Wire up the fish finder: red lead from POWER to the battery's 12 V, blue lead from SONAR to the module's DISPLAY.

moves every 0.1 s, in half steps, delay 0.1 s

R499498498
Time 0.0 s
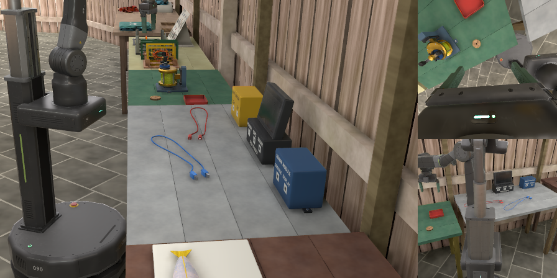C522 R433599843500600500474500403110e370515781

B501498500
B503492500
B506483500
B509474500
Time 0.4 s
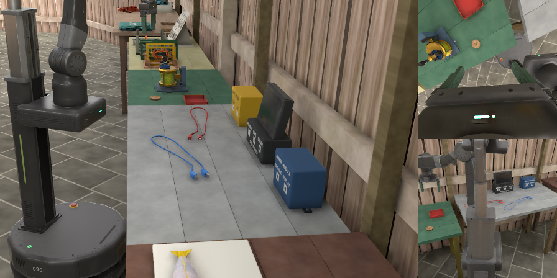C522 R434599840500600499474499403110e370515777

B512467500
R501500496 B515460500
B517454500
B519448501
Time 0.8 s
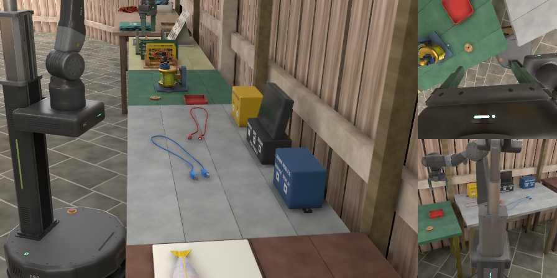C522 R435599822500600500474500403110e371515759

B521443501
B522439500
B523437500
B524436500
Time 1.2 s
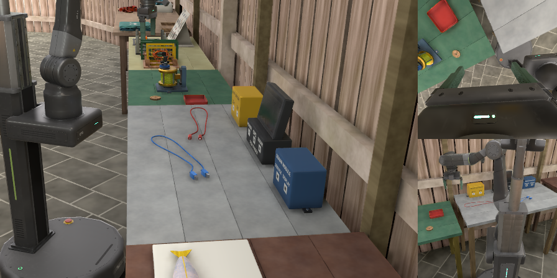C522 R437599798500600500474500403110e373515739

B524435501
B523435500
B523436500
B522439500
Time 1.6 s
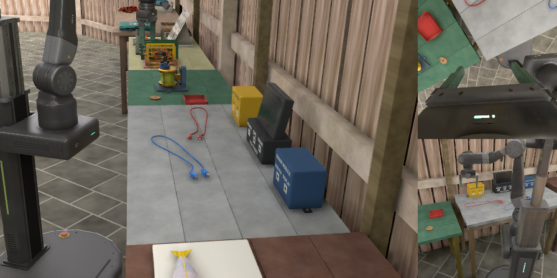C522 R441599764500600500475500403110e377515702

B521442501
B519447501
B517453500
B515460500
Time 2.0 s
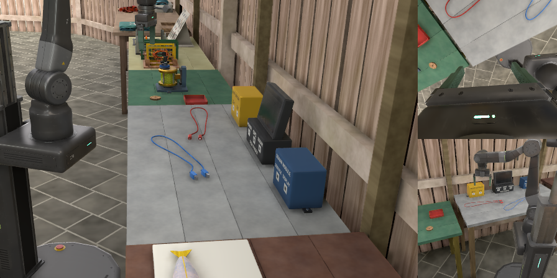C522 R442599742500600500475500403110e379515682

B513466500
B510473500
B507481500
B503490500
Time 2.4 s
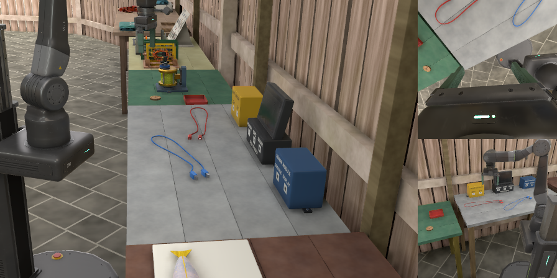C522 R444599727500600500475500403110e380515666

hold
hold
hold
hold
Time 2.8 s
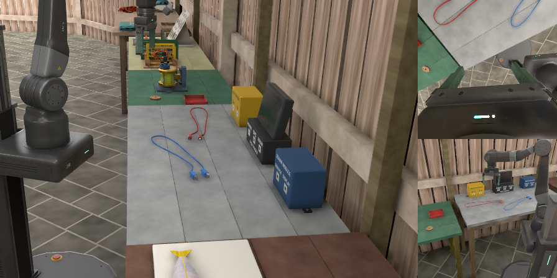C522 R444599726500600500475500403110e380515663

hold
R503504495501504498460
R511512489499508498460
R529532477498520493460
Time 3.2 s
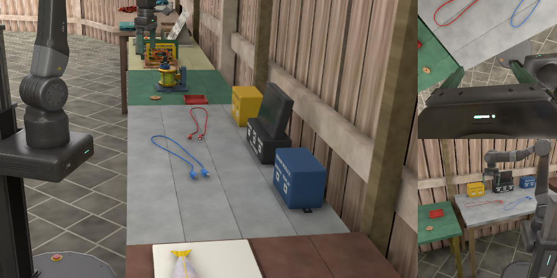C522 R445601725501600499472500404110e381515664

R547554465497532489500
R562570455495542486460
R570580446492548485460
R573584443490550485461
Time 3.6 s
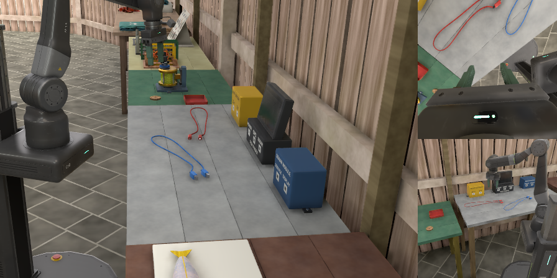C522 R458615716509599493445499417039e387517668

R575586444490550485500
R575586444487552486500
R573586443485552488500
R573584443485552488500
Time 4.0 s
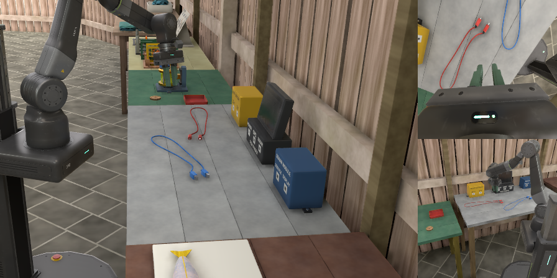C522 R472632705513597481420499440021e398521675

R573584443484552490500
R573584443484552491500
R573584445483550493500
R563576451485544496500
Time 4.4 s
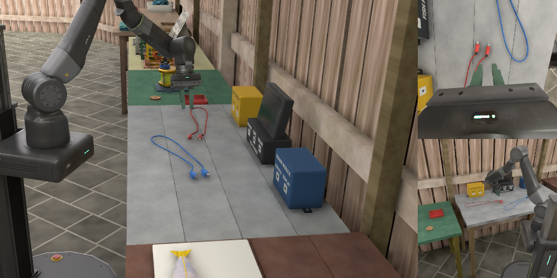C522 R488650693508593465403499475021e417533684

R552562460486538496500
R532538473490524497500
R514518485496512499500
R503504495
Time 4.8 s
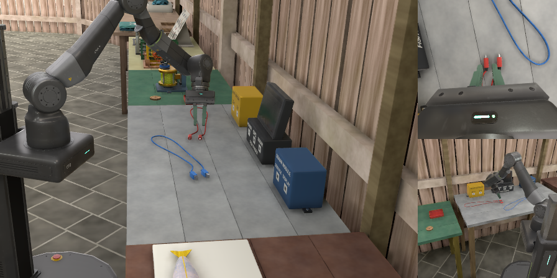C522 R498662686500590456400499499021e434548688

hold
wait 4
R496496499
hold
hold
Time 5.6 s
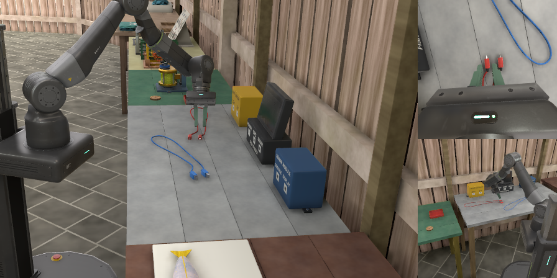C522 R498662686500590456400500499021e434548688

hold
R497504495
R498512491
R500526485
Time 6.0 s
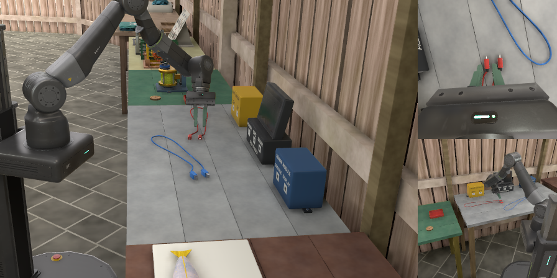C522 R498663685500590457400500499021e434548688

R500536484
R500536485498498499500
R498528491
R497524495
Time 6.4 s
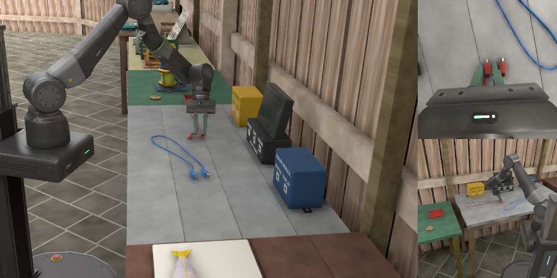C522 R498670683500590456400500499021e437551688

R497520497
R498514499
R498512499
hold
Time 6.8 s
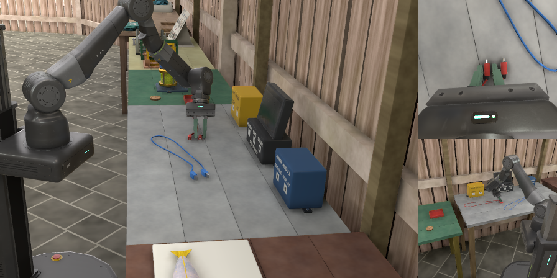C522 R498673682501589455400500499021e439553689

hold
R498506499
R498500499
R498498501
hold
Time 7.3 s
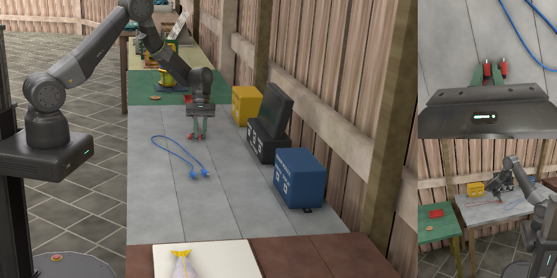C522 R498673682500589455400500499021e439553689

R497498503
R497498503502500499479
hold
hold
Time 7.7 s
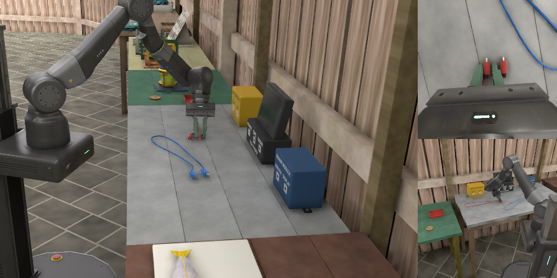C522 R498673683501590456400500499021e438553689

hold
hold
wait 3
R499486498
R501468498500498500500
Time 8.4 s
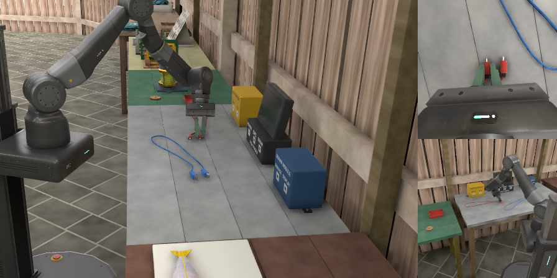C522 R498672683501590456400500499012e438552689

R502436501500490500500
R504414501500480500500
R510418501500464500500
R516440500498450499500
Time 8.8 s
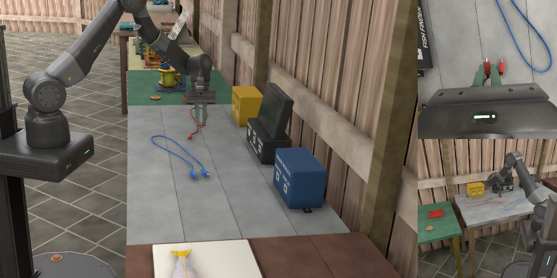C522 R500659683506590457401500487013e433546686

R522464502498442499500
R522478502500438500500
R522484502500438500500
R520486501500438500500
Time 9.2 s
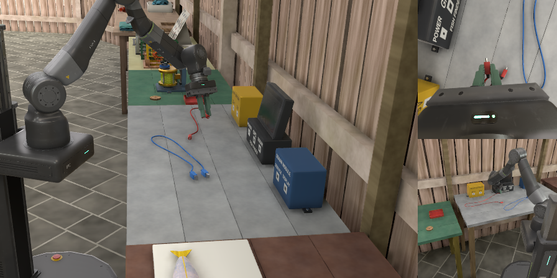C522 R505651684526590464419500441013e426538681

R522486504500438500500
R522486504502438501500
R522486504502438501500
R520486503500436500500
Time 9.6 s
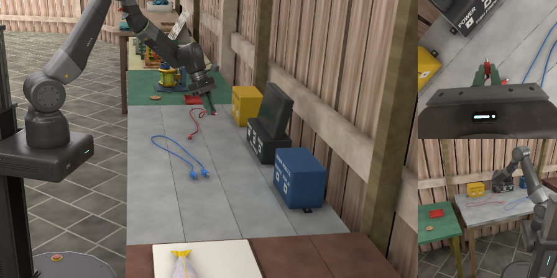C522 R510648685538590480455500411013e423534676

R520486503501436498500
R520486503501440498500
R516488502500446500500
R514488502500454500500
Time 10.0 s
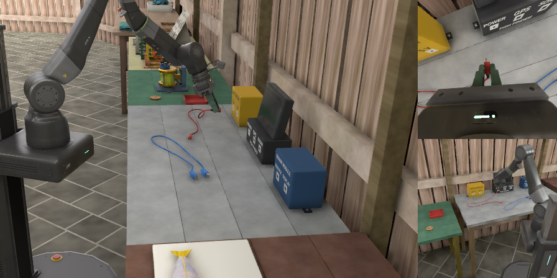C522 R515646686544590499498500400013e423532671

R508490500500470500500
R502494501500484500500
hold
hold
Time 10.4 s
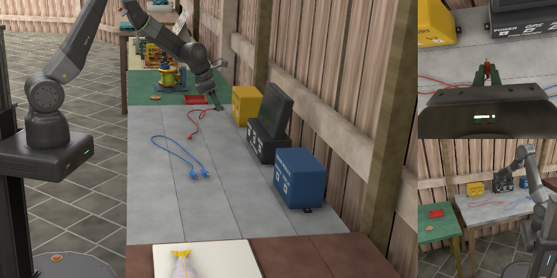C522 R516645687543590506513500401013e423532670

R499498498
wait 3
R500504494
R506512485
R518530470
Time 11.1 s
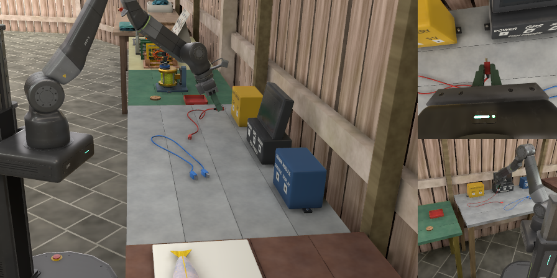C522 R517646686543590506513500401013e424532669

R533550455
R553564448
R565566451
R551550466
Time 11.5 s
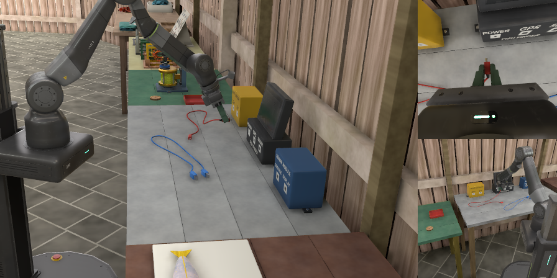C522 R526658676543590506513500401013e437542667

R528526481
R508506492
hold
hold
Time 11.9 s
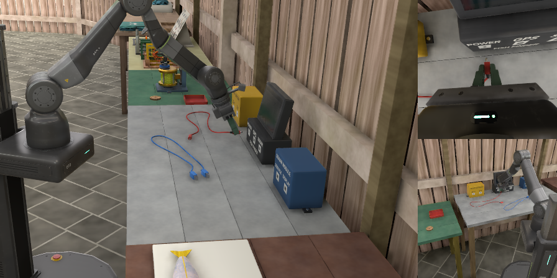C522 R532663673543590506513500401013e441545667

R500498500
R506498502500498500500
R514498502
R520500503
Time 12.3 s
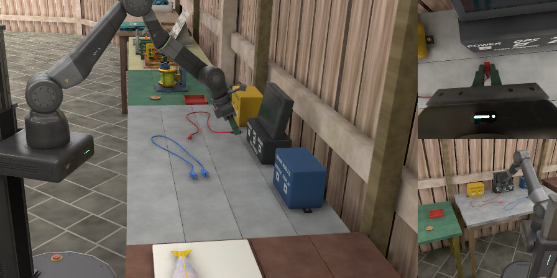C522 R533663673543590506514500401013e442546667

R520500503
R518498503
R516496502
R514498502
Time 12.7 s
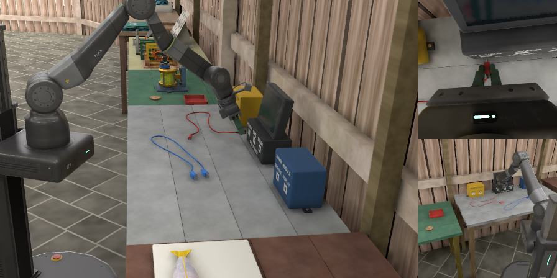C522 R538663674543590506514500401013e444549667

R510498501
R506498500
hold
R504496499
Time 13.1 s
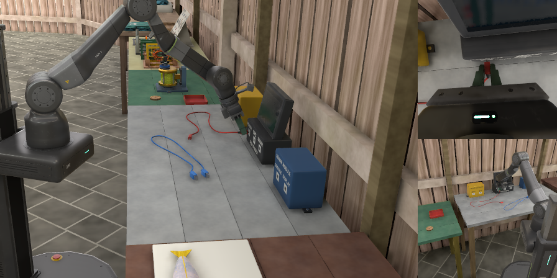C522 R539664675542590506514500401013e445550667

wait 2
R508498500
R512498501499500496500
R518498501
R522498502502500494500
